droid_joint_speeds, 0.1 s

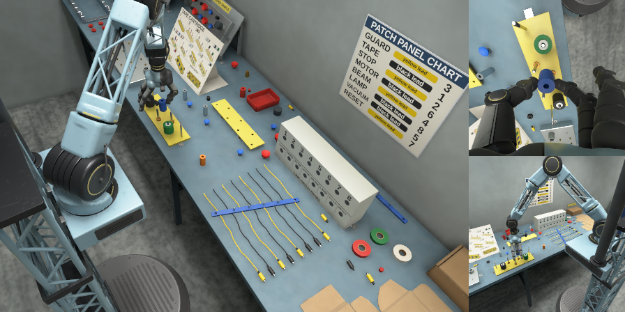R joints -29 44 22 106 -26 36 -93, 514 461 157, 0 0 -100, -94 35 0, 27, tips 0 -27 175, 30 95 176, 0 23 178, -30 95 176. Torso joints 673. Base. Camera 20 -698 1228, 41 51 -76, 82 -57 6

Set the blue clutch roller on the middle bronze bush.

[-0.11, 0.17, 0.06, -0.23, -0.02, 0.12, -0.03, 0.92, 0.000, 0.000, 0.000, 0.000, 0.000, 0.000, 0.000, 0.000, 0.000, 0.000, 0.000, 0.000, 0.000, 0.000, 0.000, 0.00]
